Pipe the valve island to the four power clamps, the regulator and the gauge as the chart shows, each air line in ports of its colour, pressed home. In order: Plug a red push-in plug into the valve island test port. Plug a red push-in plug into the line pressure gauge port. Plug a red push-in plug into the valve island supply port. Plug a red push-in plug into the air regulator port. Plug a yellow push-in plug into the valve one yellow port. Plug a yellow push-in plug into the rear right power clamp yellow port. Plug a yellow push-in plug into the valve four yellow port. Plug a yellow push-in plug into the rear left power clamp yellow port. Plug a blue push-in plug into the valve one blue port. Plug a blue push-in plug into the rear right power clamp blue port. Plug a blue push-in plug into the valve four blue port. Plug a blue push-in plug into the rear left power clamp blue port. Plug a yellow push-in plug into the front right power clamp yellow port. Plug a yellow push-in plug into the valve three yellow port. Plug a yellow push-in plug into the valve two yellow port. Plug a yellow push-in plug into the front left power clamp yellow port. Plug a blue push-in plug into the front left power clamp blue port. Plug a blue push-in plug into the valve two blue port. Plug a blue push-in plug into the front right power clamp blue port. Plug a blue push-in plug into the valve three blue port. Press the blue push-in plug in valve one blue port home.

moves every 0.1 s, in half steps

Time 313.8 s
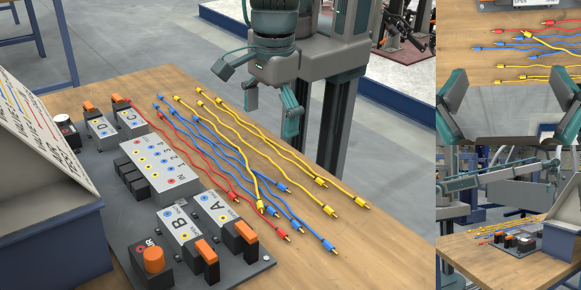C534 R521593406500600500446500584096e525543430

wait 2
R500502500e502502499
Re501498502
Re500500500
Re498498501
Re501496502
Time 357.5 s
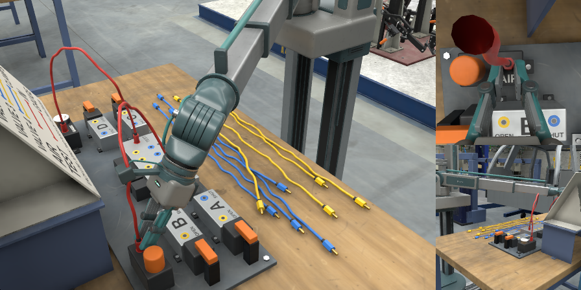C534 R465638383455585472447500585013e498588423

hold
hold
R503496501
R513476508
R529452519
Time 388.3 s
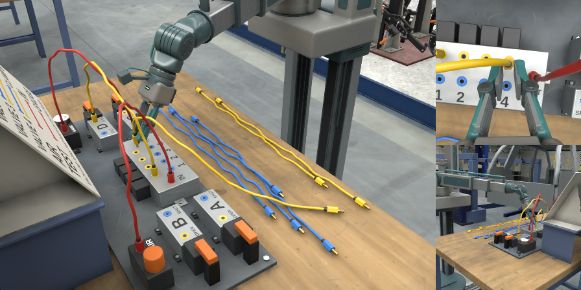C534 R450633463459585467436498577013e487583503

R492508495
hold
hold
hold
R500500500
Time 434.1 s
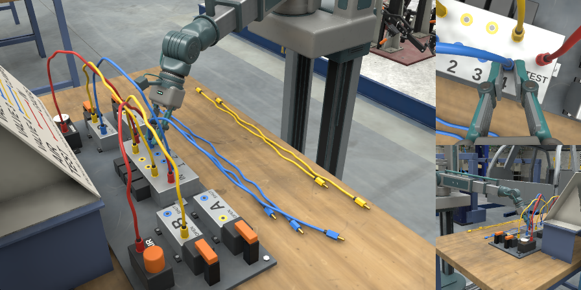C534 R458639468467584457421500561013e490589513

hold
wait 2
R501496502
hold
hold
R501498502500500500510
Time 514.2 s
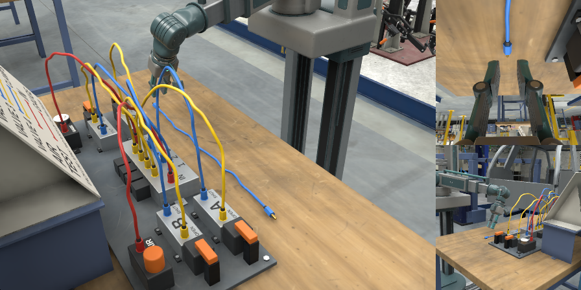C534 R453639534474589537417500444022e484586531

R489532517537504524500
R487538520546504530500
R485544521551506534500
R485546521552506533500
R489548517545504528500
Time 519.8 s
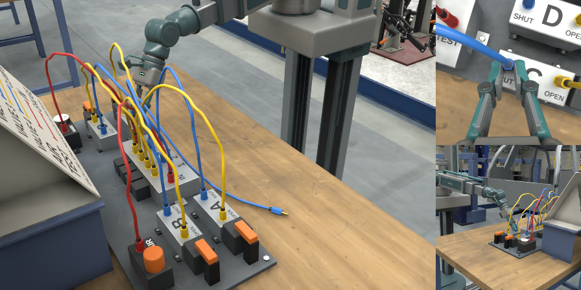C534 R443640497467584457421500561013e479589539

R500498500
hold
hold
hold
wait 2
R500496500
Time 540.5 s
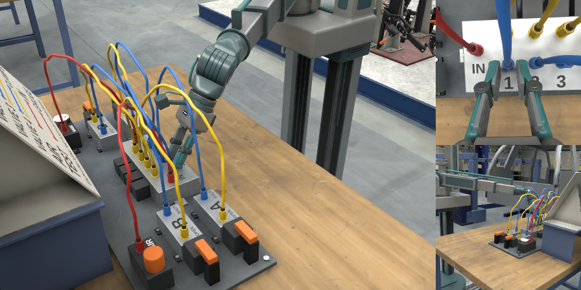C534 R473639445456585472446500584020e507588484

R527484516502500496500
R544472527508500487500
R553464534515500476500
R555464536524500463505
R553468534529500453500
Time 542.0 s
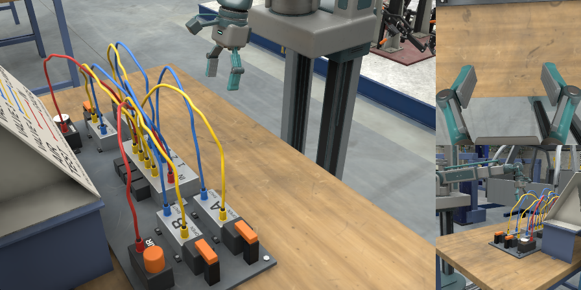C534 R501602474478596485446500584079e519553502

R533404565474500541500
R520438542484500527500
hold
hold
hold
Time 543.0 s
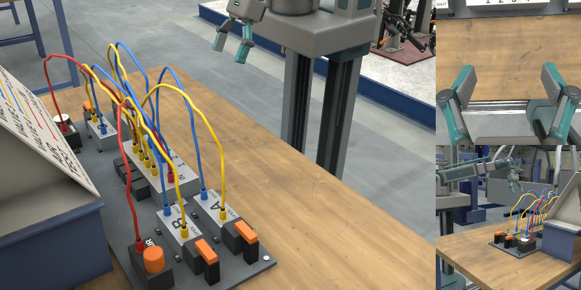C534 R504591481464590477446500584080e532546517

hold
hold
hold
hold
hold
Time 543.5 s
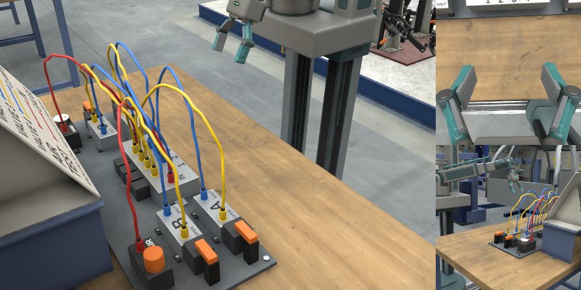C534 R504591481464590477446500584079e532546517

done
